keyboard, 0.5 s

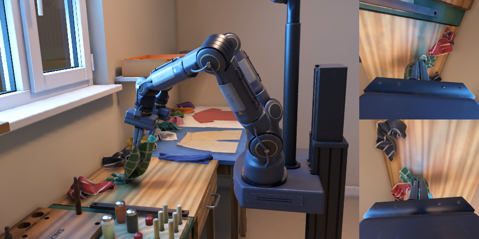R -133 389 1440, -28 96 7, 94 28 -19, 3. L -174 378 1260, -26 96 14, -94 -28 21, 2. Base. Camera 1353, -1 23 97, 100 4 0

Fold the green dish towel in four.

R> d22 r79 w9 i2 e2 j9 z3 L> d16 r71 w6 j9 z3
